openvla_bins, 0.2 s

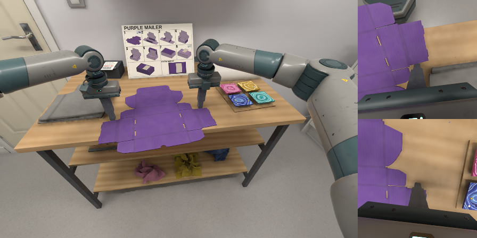R 102 -66 738, -2 68 73, 99 -9 11, 0. L -294 -8 675, 0 73 68, -99 9 -10, 0. Base. Camera 462, 0 -74 -68

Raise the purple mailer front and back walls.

132 137 118 124 129 127 0 129 125 123 128 128 128 0 128 128 128
